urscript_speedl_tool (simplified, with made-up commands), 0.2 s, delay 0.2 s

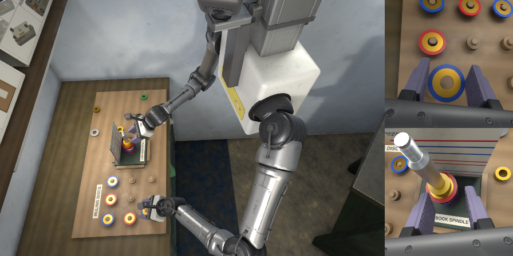R -282 1081 597, -73 64 -23, -30 0 96, 46. L -205 1134 270, -76 64 9, 12 0 99, 53. Base. Camera 2068, 0 86 51, 100 1 0

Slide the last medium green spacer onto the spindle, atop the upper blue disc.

right: speedl(in_tool([-0.074, 0.199, -0.044, -0.38, 0.00, 0.33]), a=5)
right: rq_move(121)
left: speedl(in_tool([0.152, 0.173, 0.000, -0.08, 0.00, 0.07]), a=5)
left: rq_move(132)
set_base([0.000, 0.000, 0.00])
